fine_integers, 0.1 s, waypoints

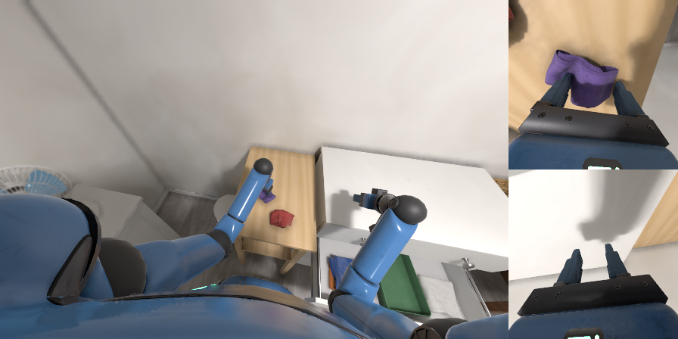R 506 -342 457, 59 0 -81, 1 100 0, 44. L 555 73 322, 17 5 -99, 34 93 10, 78. Base. Head 11 52. Camera 103 15 1054, 61 12 -78, 20 -98 0
50644,-34250,45694,109,25133,-30,4354,55509,7290,32196,5342,29353,1121,7822,0,0,0,2000,9004

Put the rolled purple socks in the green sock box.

50680,-34227,45677,180,25158,4,4354,55519,7349,31849,5212,29399,1064,6922,62,55,-1,2083,9009
